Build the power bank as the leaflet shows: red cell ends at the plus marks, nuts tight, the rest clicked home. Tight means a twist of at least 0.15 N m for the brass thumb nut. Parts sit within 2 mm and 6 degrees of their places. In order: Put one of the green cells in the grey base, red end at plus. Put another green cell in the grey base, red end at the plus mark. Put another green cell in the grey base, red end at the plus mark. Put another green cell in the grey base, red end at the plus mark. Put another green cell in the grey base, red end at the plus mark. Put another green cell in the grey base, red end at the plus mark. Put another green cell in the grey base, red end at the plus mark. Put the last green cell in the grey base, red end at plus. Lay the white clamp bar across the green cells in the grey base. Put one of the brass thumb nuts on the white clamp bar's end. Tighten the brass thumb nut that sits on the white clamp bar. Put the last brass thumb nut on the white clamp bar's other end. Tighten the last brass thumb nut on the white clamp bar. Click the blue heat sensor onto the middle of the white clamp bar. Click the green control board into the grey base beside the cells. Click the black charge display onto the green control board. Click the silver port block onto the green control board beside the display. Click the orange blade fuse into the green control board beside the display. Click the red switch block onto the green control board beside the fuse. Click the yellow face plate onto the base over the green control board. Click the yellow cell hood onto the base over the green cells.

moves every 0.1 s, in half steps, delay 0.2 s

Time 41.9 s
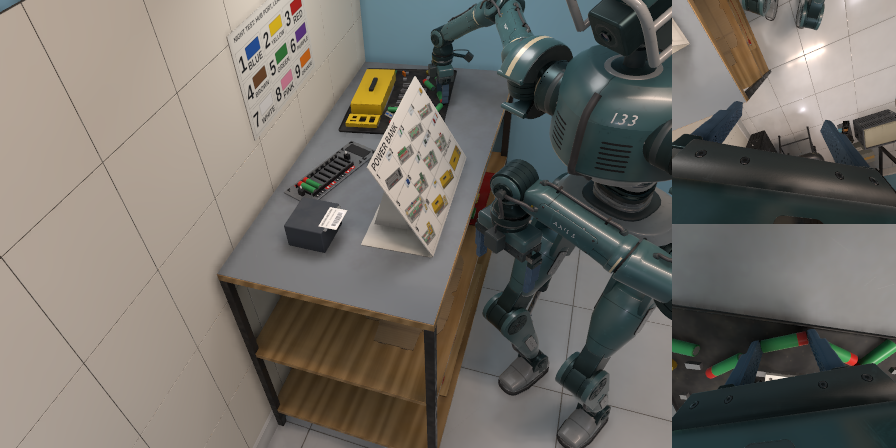C543 R563755676500600500510500401064e596659623 L559705433500600500556500417110e613669385

R496452498
R477432492500498500500
R450424484500494500500
R422434474500490500500
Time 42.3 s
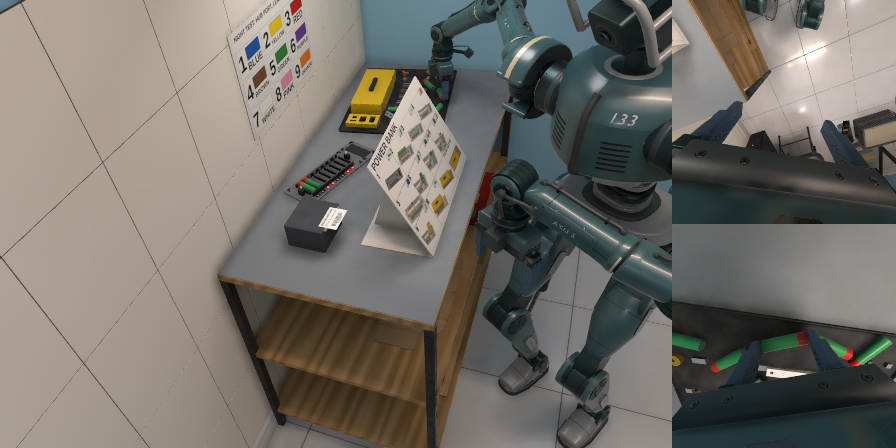C543 R562748676500600500511500401064e597652622 L559705433500600500556500417110e613669385

R403448468500488500500
R403462468500488500500e446480494
R412470472500490500500
R433478479499494502500
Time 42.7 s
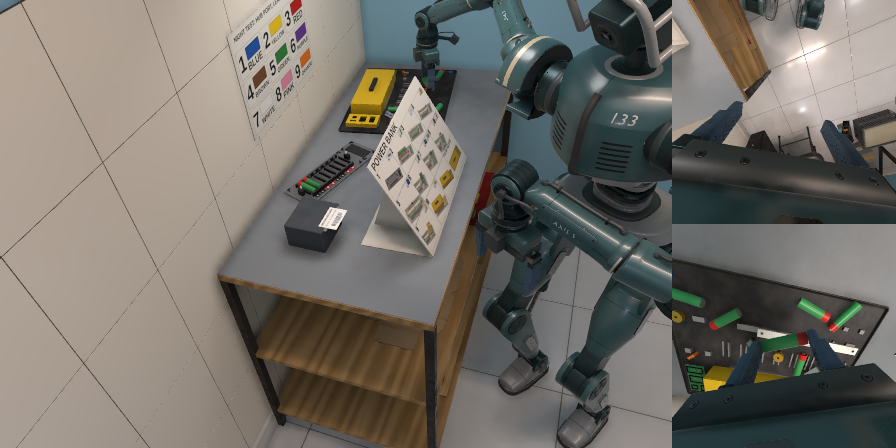C543 R545734671500600501518501402064e589645620 L559705433500600500556500417110e613669385

R450484484499494502500
R473492492
hold
hold
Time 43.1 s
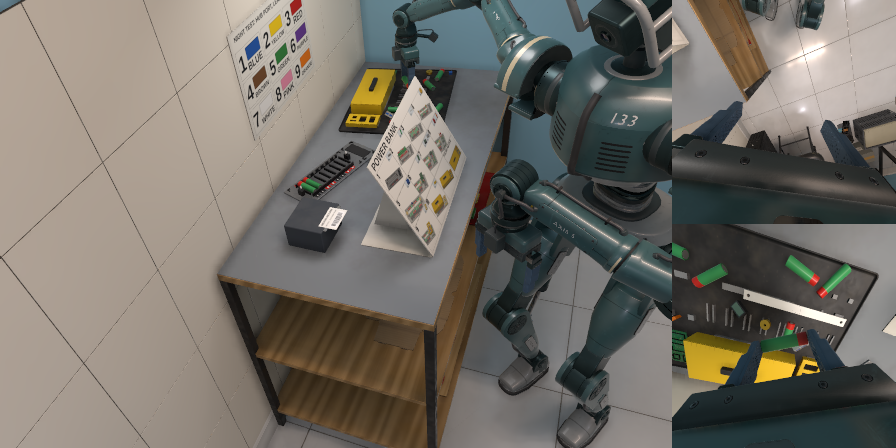C543 R532730666500600500523500403064e583645619 L559705433500600500556500417110e613669385

hold
B500500505
B500500519
B500500537
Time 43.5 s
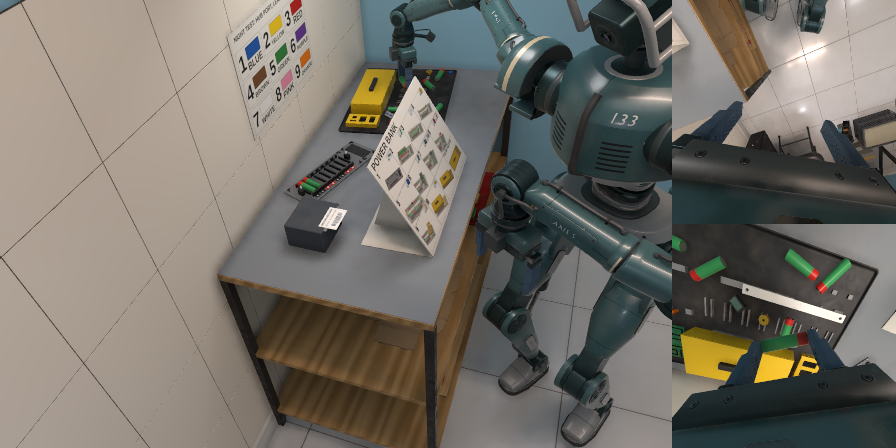C543 R531730666500600500523500403064e582645619 L559705433500600500556500417110e614669385

R499498497 B500500552
B500500560
B500499560
B501499552
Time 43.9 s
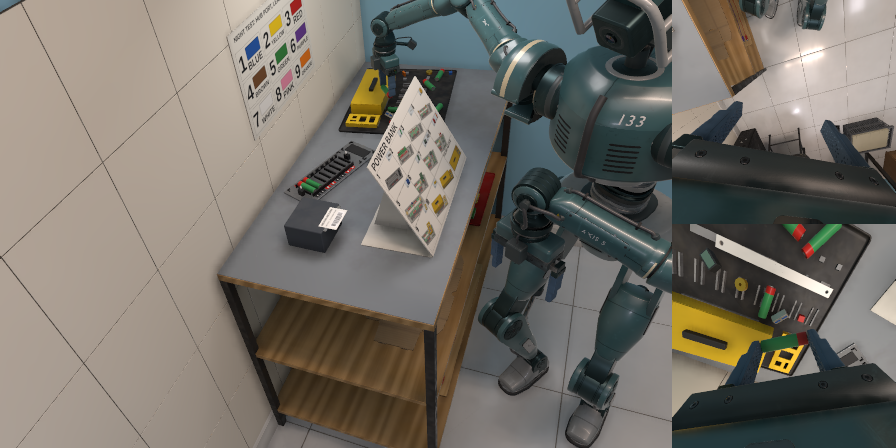C543 R509730650500600500537500407064e567645611 L570705423500600500567500426110e631669383

B501500539
B500500521
hold
hold
